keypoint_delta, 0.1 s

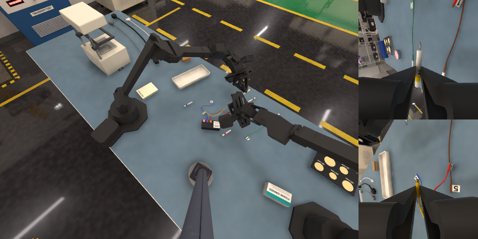R 235 548 367, -19 70 69, 40 70 -60, 4. L 329 541 455, 55 59 -59, -30 80 52, 5. Camera 649, 0 88 47, 100 0 0

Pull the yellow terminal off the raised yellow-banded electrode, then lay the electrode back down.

R500500500502503497498497503 L500500500501497498498504503
